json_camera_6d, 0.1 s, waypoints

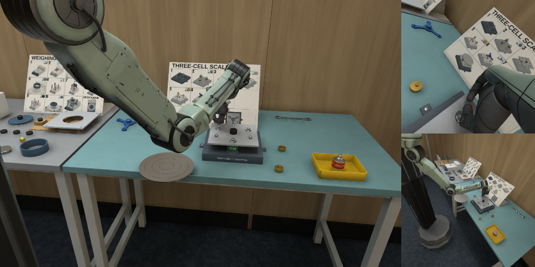R 65 -47 1168, 0 90 44, -32 -41 85, 0, tips 23 42 129, 24 69 130, 8 53 78, -14 51 69. Base. Camera 1405, 0 -90 -44
{"arm": {"position": [0.065, -0.047, 1.168], "rotation": [-0.946, 0.139, -0.292, -0.323, -0.413, 0.851], "gripper": 0.000, "thumb": [0.023, 0.042, 0.129], "index": [0.024, 0.069, 0.130], "middle": [0.008, 0.053, 0.078], "ring": [-0.014, 0.051, 0.069]}, "base": [0.000, 0.000, 0.000]}

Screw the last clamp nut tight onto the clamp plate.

{"arm": {"position": [0.107, -0.054, 1.173], "rotation": [-0.861, 0.218, -0.459, -0.509, -0.373, 0.776], "gripper": 0.000, "thumb": [0.023, 0.045, 0.127], "index": [0.025, 0.065, 0.129], "middle": [0.008, 0.054, 0.078], "ring": [-0.014, 0.051, 0.069]}, "base": [0.000, 0.000, 0.001]}
